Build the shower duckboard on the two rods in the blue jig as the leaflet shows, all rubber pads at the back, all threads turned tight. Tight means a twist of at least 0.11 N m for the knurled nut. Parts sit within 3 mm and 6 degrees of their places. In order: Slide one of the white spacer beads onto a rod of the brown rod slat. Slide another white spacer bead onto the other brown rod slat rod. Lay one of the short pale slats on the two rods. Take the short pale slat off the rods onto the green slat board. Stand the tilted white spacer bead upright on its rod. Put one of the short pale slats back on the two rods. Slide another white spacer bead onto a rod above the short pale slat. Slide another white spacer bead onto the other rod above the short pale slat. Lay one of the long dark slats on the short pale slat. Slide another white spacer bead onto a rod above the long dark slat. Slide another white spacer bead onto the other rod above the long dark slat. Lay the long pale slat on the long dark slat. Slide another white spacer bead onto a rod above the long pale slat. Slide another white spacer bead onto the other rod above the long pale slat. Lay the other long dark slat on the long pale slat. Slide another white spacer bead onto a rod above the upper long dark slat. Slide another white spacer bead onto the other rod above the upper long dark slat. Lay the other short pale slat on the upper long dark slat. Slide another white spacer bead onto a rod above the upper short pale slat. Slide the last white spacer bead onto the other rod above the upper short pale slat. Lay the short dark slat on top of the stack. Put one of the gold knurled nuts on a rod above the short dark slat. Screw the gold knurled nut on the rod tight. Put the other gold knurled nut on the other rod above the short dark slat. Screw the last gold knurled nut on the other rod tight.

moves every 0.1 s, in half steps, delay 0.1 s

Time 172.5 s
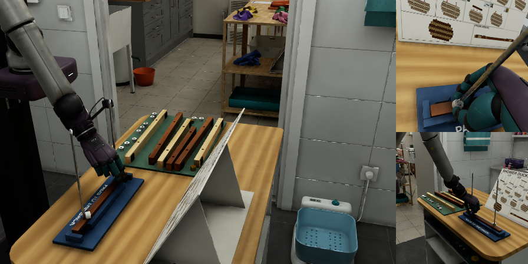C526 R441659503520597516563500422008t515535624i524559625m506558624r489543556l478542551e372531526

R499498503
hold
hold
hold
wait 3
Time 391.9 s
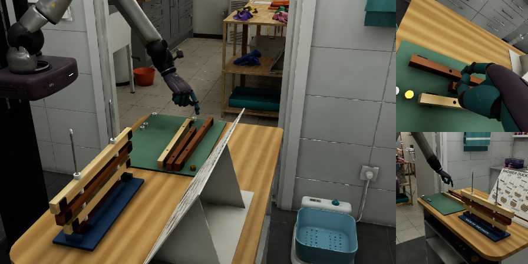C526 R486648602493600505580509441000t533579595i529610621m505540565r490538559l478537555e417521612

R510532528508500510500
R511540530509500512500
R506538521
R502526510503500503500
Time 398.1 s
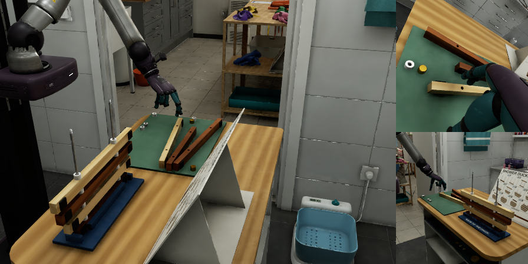C526 R472652610499600500580501440096t516489623i524606624m506606625r490539565l479538559e404525643

Rr500501501
R502498495499498498500t499516501i500488501m500487500
R508498486
R519498471499496498500t500515501i500487500m500488500
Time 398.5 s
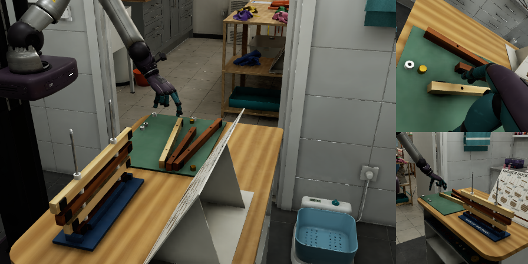C526 R472651609500600500581500441088t515496624i524599626m506600625r490540566l479539560e404526644

R534500453499494498500t500512500i500489500m500488500
R548500433499490498500t500514500i500488500m500488500
R560498420497488497500t500513500i500488500m500488500
R567496411497486497500t500511500i500488500m500488500
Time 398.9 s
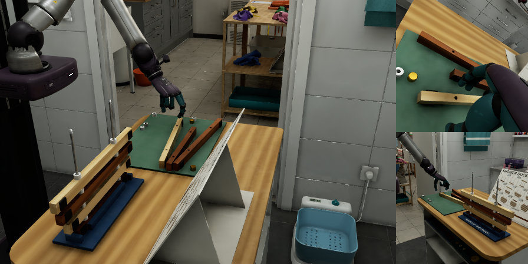C526 R481652598501600499584499445052t515515625i524582625m506583625r490540566l479539560e409534646

R571496410499486496500t500509500i500488500m500488500
R570498408498486494500t500507500i500489500m500488500
R569498410498486494500t500502500i500498500m500499500
R563506417498486494500t500502500i500497500m500497500
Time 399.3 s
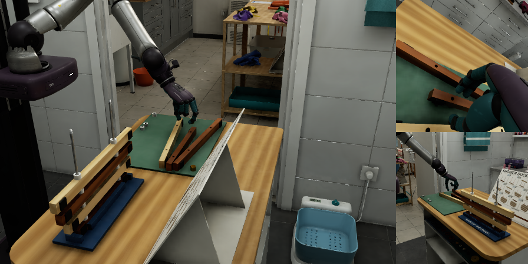C526 R493652584503600498588497452031t515524625i524569626m506570625r490540566l479539560e420546644

R553518429499488496500t500503499i500497499
R536528448499492496500t501509498i499494499m500494499r500500498l500500498
R519528471t500503500i500499500m500499500r499500500l501500500
R508522486t500506499i500498500m500498499r500500499l500500499
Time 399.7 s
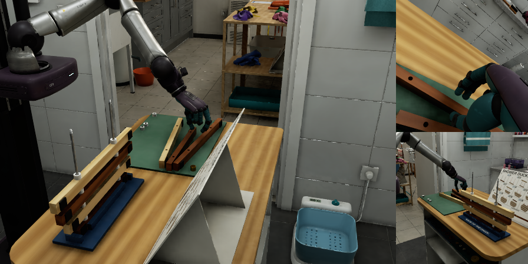C526 R502655572504600498591495458023t515529623i523566625m506568625r490540565l478539559e428555638

R500512496t499496501i501502501m500501501r500500501l500500501
Rr500500501
Rt500495501i500502500
hold
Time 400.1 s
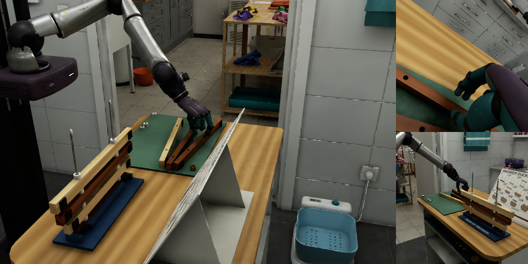C526 R503658571505600497591494458027t515526624i524568625m506568626r490540566l478539560e429557637

hold
hold
R497506499
R497514499
R499522498
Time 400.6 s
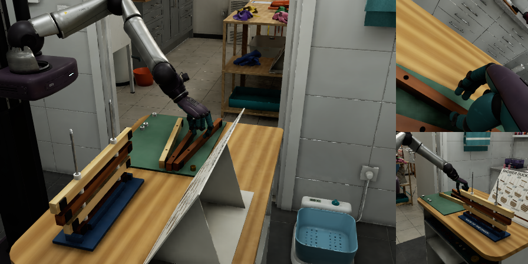C526 R503659571505600497591494458027t515526624i524568625m506568626r490540566l478539560e429558638

R499528498
R497526499
R496522500501500502500
R497512499
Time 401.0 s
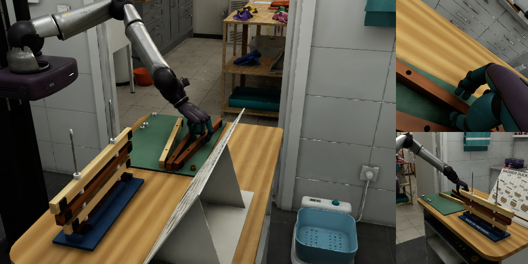C526 R503664571505600497591495458027t515526624i524568625m506568626r490540566l478539560e430562638

hold
hold
Rt500506500i500495500m500493500
Ri500489500m500489500
Rt500506500i500490500m500494499
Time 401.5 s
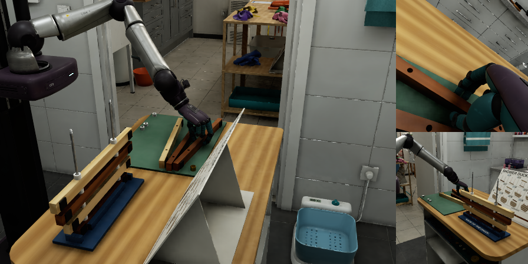C526 R503665571504600498591495458022t515528625i524566625m506565626r490540566l478539560e430562637

Rt500505500i500495500m500495499
Rt500504499i499499500
Rt501511497i499496498m500494498r500500498l501500498
Rt502517494i498493497m500492496r500500497
